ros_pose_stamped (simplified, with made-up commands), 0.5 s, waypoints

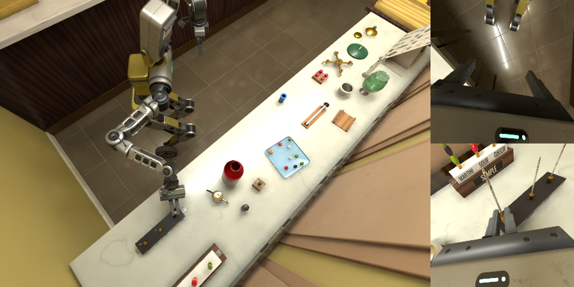R 108 -784 903, 5 -85 -52, -100 -5 0, 11. L 278 27 1124, 0 0 -100, 0 100 0, 110. Base. Camera 253 -856 1905, 7 37 -92, 100 -9 4
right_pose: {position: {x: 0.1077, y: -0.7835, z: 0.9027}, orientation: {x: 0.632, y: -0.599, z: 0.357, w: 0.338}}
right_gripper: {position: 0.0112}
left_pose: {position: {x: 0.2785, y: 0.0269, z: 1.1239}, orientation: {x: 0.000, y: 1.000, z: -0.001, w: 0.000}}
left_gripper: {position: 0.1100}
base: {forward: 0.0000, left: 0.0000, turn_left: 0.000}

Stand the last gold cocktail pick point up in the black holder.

right_pose: {position: {x: 0.0953, y: -0.7999, z: 0.8893}, orientation: {x: 0.631, y: -0.597, z: 0.358, w: 0.341}}
right_gripper: {position: 0.0002}
